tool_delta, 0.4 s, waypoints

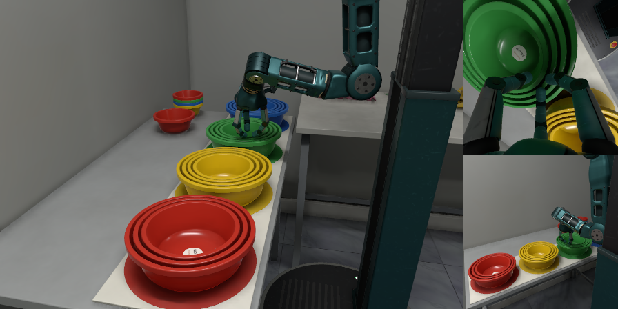R 49 396 1067, -3 98 18, 16 18 -97, 24, tips 0 -25 152, 15 9 152, -15 9 151. Base. Camera 495, 0 40 91, 100 1 0

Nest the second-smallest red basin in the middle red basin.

R421378507495495471506t500502500i504503501m496503501 B500500500
